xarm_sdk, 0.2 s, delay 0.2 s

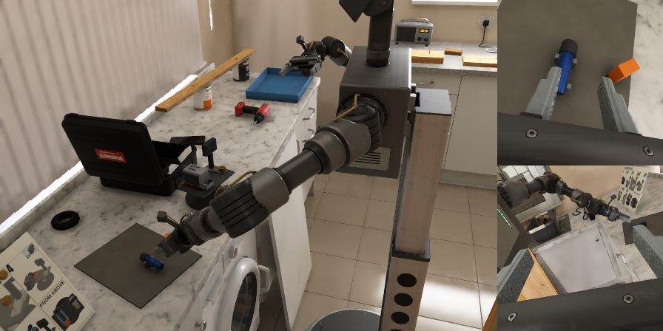R 338 -275 1356, 14 99 -7, 97 -15 -17, 110. L 614 367 1013, 71 -25 -66, -28 -96 6, 42. Base. Camera 7 1314 1927, 28 -82 -51, -95 -29 -5
right.set_servo_cartesian([337.6, -274.7, 1356.4, -112.6, -79.5, 14.3])
right.set_gripper_position(850)
left.set_servo_cartesian([614.3, 367.0, 1013.0, 174.9, -48.9, -12.3])
left.set_gripper_position(323)
base.move(0.0, 0.0, 0.0)

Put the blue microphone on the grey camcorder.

right.set_servo_cartesian([337.8, -275.2, 1356.3, -112.5, -79.5, 14.2])
left.set_servo_cartesian([625.5, 382.3, 986.5, 179.6, -50.2, -18.8])
